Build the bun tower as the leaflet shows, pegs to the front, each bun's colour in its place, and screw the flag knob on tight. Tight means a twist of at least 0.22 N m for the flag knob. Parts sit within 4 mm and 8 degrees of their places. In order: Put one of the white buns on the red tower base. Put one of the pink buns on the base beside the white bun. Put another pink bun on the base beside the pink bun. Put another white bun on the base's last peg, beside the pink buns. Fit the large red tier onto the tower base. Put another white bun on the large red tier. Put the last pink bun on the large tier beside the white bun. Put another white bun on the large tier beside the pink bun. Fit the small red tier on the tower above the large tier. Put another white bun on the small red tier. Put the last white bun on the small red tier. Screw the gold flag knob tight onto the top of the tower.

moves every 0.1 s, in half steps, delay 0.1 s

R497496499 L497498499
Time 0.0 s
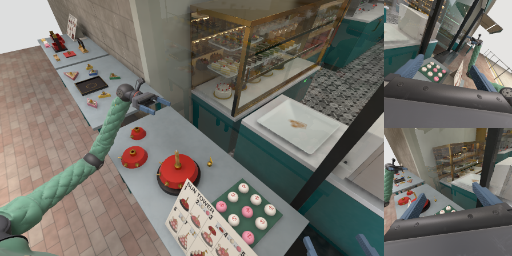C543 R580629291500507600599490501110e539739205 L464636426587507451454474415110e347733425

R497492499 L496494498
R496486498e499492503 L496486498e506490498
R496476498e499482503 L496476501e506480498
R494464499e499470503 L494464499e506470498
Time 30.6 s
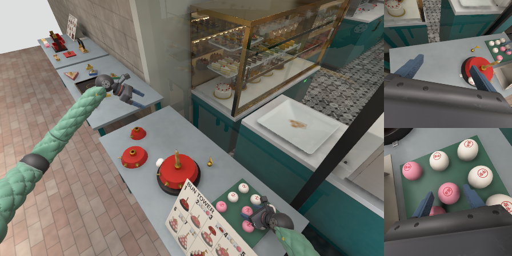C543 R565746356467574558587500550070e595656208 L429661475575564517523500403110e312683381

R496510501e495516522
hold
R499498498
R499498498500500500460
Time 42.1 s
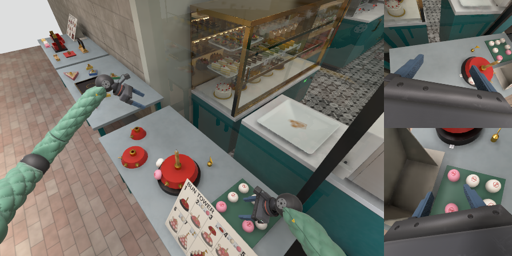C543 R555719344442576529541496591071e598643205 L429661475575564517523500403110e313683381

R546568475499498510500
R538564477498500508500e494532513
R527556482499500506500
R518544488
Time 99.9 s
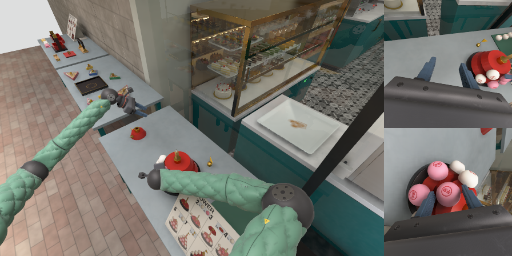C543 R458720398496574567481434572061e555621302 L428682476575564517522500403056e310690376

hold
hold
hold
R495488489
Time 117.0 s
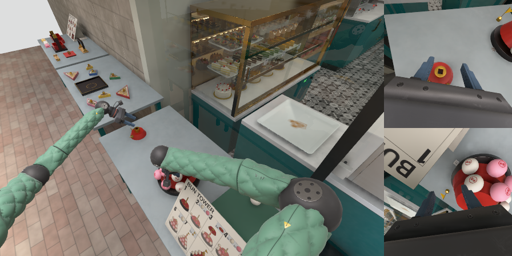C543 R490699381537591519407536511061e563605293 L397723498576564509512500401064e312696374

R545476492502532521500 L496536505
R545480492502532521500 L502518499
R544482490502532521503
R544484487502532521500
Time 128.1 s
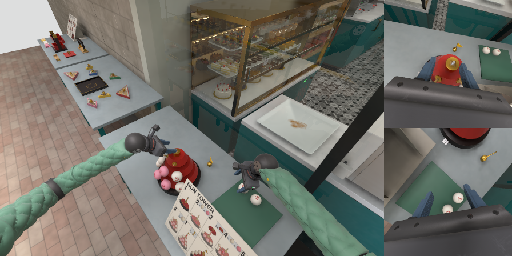C543 R550706370466591522502477597071e595634234 L469687415564564542555500417056e324710368

R541532492500530519500 L446472571500512500500
R539532493500528519500 L445484577499514498500
R542534494502530521500 L443490581499514498500
R540532495503530519500e500528486 L443496584500514500500
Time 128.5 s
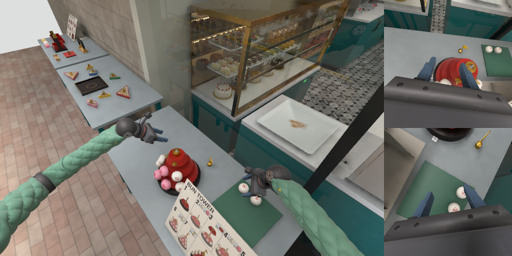C543 R559714369459586531527479594071e596641227 L457682431568564535546500411056e313701371

R539530493502528518500e499528484 L443498581502514499500
R539530493500528519500e497534488 L441496582502514499500e488480508
R538532496502530521500e496536491 L443496581500514500500e499484510
R543534496503530519500 L444498582500514500500
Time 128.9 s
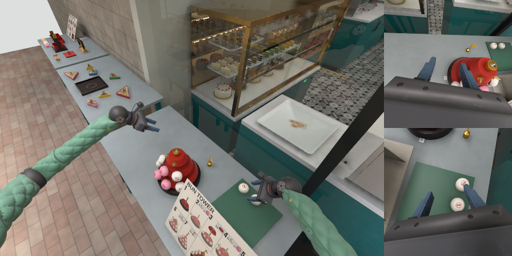C543 R568721368455579541550484585071e596646221 L445682450571564528536500407056e307695372

R540534495502528518500 L445496580500512500500
R537534497500528519500 L448498573500512500500
R532536498500528519500 L453496567502512499500
R529536500501526516500 L459498558502508499500
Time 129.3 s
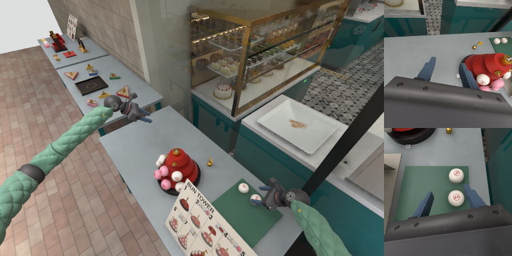C543 R577729368454572552569493572071e595653217 L434682468574564520527500404056e307691374

R521532503502520513500 L468496543500506500500
R515532504502516511500 L480494525
R508528504502512506500
R504512502
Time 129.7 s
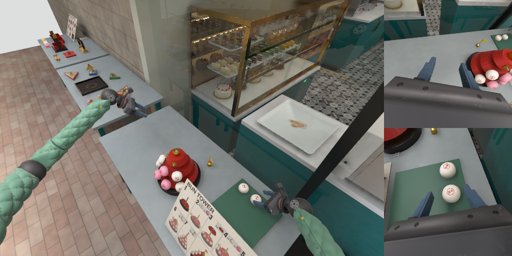C543 R581737369455567559579499561071e594658217 L428682476575564517523499403056e308689376

hold
R499496498
L498498497
R497500499
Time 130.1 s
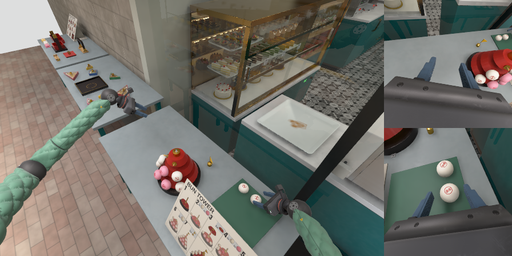C543 R582738370456567560580499560071e594659217 L428682476575564517523500403056e308689376

R497508502501500502500
R494518506
R491524508
R491528508
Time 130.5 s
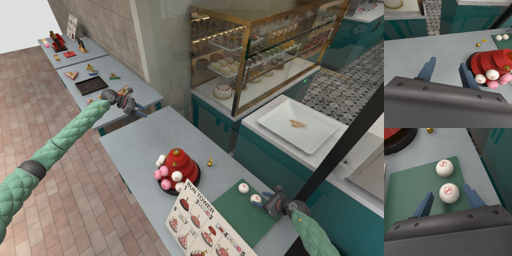C543 R581742371455566560580500560071e593662219 L428682476575564517523500403056e308689376

R493528507498500501500
R492522506
R495510503e493510526
hold
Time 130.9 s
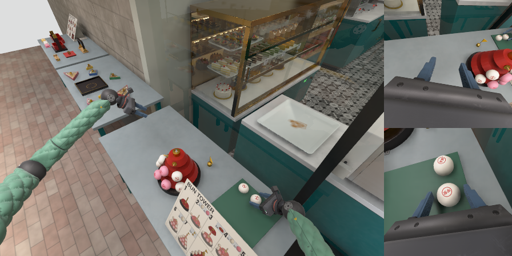C543 R579748373455566559580501560071e592664222 L428682476575564517523500403056e308689376

R501496497
R499498496500500500460
R501498497500500500460
R500496500500500500460
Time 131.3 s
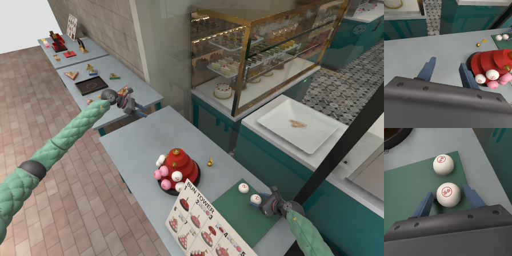C543 R579748373455566559580501560055e592664222 L428682476575564517523500403056e308689376

R499496498500500500490
R499498498502500499490
R501498497502500499490
hold
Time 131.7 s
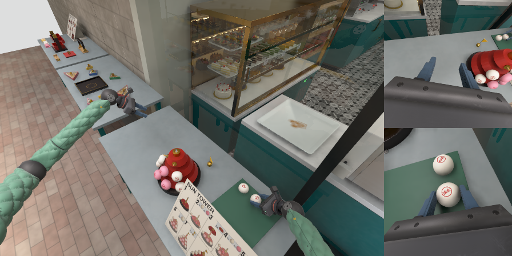C543 R579748373455566560580500560054e592664222 L428682476575564517523500403056e308689376

hold
hold
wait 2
R496478501499500498500
R489458502
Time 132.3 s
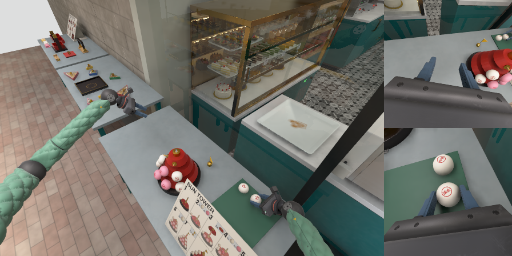C543 R579747373455567560580500560054e593663222 L428682476575564517523500403056e308689376

R482442505498498497500
R469438508496498493500
R454428514494496492500 L499496498
R444426518491496489500
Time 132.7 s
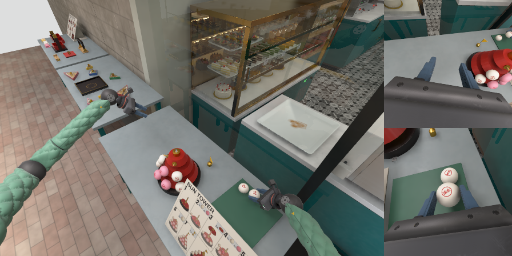C543 R574736375457569558580499561054e594656222 L428682476575564517523500403056e308689376

R435428521491496487500e501438549
R428434521492496484500e498436559
R422436523492498484500
R421440521493498483500
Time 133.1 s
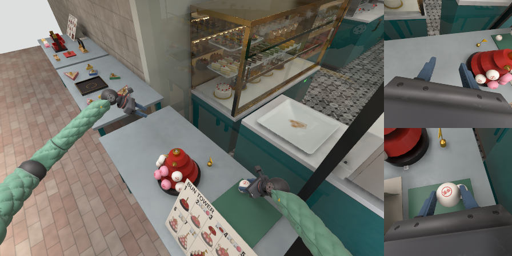C543 R557719381465578551577494563054e595638232 L428682476575564517523500403056e308689376

R421442521495500482500
R419444520497500481500
R417446519497500478500e478440575
R417450519499500477500
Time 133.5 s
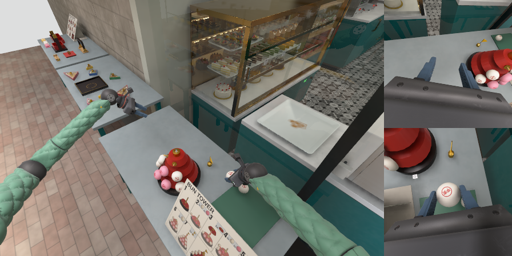C543 R539707386477584549576484563054e593624244 L428682476575564517523500403056e308689376

R414452519500500478500
R413452517500502478500
R414456519502502477500
R411456518502500477500e455460587
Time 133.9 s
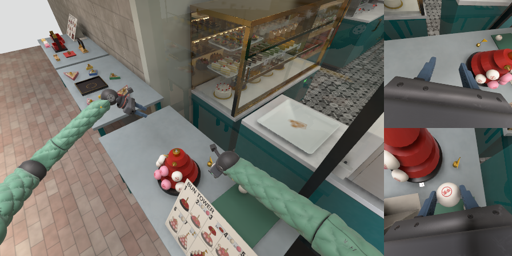C543 R520698391492587550572471563054e586614258 L428682476575564517523500403056e308689376

R411460518502500477500e450462588
R410462519503500476500e440464595
R405466520503500476500e434468596
R407468519503500476500e429470595
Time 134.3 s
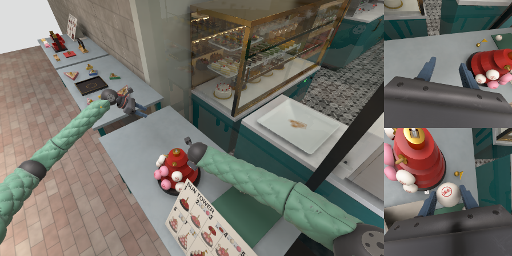C543 R500690396508586551566457562054e575604276 L428682476575564517523500403056e308689376

R405474520505500475500e421476598
R406480521505500475500e414478598
R409490522505500475500e410484593
R412498522505498475500e405494592
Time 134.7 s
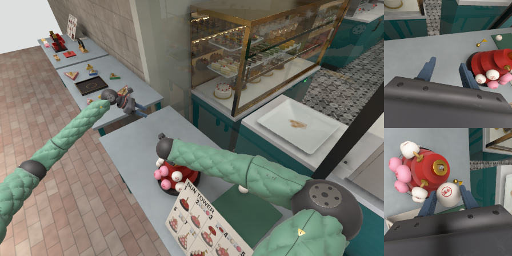C543 R479686401524581554556443560054e558597296 L428682476575564517523500403056e308689376

R416510525506498477500e403506588
R422516527506498477500e403510581
R433526525506498479500e409522572
R440532525505498482500e413526565
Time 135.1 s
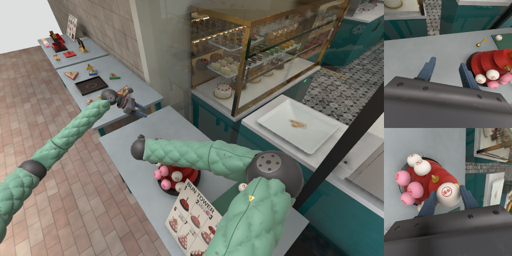C543 R462691408536574557544432559054e538597312 L428682476575564517523500403056e308689376

R457534521504498485500
R467532519504498488500
R478530514502500492500
R488522510501500494500
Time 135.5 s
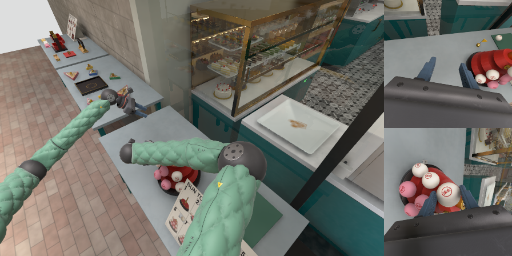C543 R454699413543569559537427558054e526601321 L428682476575564517523500403056e308689376

R492512503
hold
hold
hold
hold
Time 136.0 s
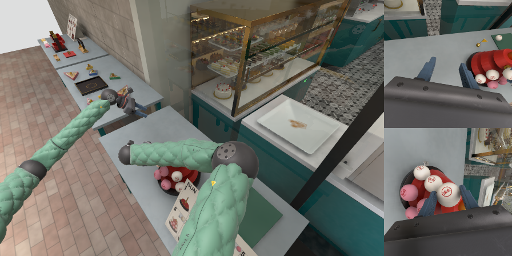C543 R453701414543568559536427558054e524602322 L428682476575564517523500403056e308689376

R511502498
R519510497
R526512495
R528512496
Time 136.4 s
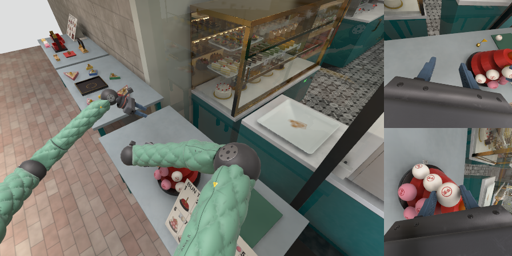C543 R456703414543568559536427558054e526604321 L428682476575564517523500403056e308689376

R527508497
R519506497
R509502496
hold
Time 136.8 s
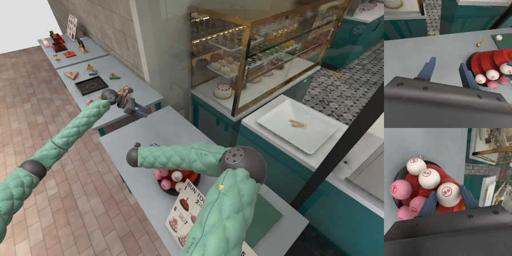C543 R460705414543568559536427558054e529605320 L428682476575564517523500403056e308689376

hold
hold
R503498498500500500510
R503498498502500499508
hold
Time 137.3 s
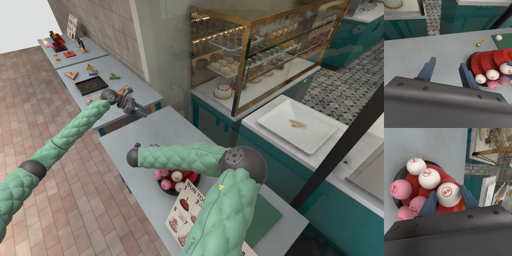C543 R461705414543568560536426557063e529605320 L428682476575564517523500403056e308689376

R501496497500500500500
R499496496
hold
hold
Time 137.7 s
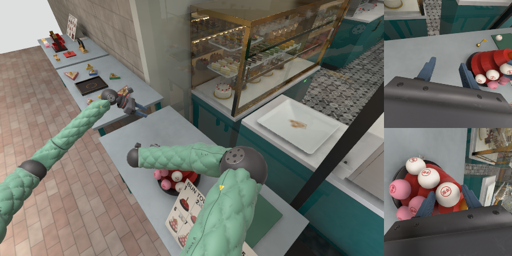C543 R461705414543568560536426557062e529605320 L428682476575564517523500403056e308689376

hold
R491488494
R482476488
R483468482499500503500
R496464479497500507500e506486494
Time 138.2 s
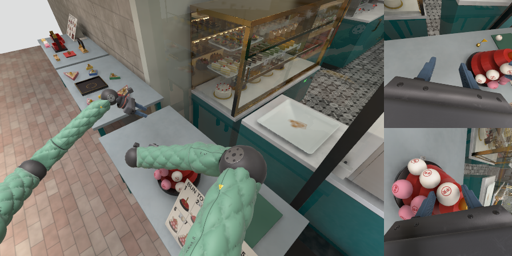C543 R459703413543568560536426557062e528603320 L428682476575564517523500403056e308689376

R516460477496502512500e530488480
R536460474494502516500e556496465
R559466473493500522500e575500450
R579474474490500525503e588504437
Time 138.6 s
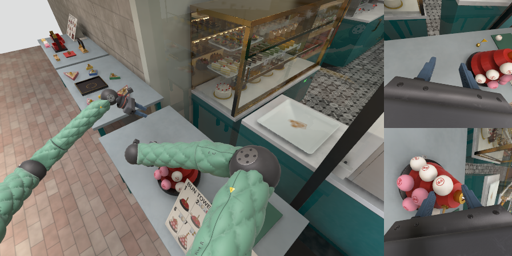C543 R463694407536574556544433560062e541598310 L428682476575564517523500403056e309689376

R592486475490502528500e595522430
R597500477491502530505e597530422
R597512477493500529500e586538424
R598518478494500528500e582546422
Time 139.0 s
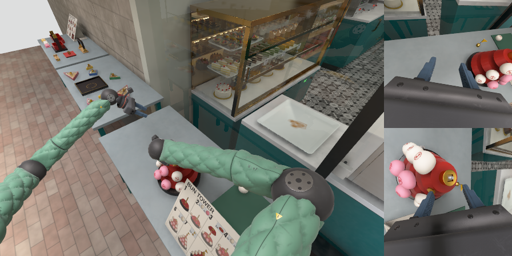C543 R483693402520584551557448563067e562602292 L428682476575564517523500403056e308689376

R599526480495500529500e573552425
R599532480495498529504e566554425
R599534480497498528500e558558428
R595536480498500526500e548556435
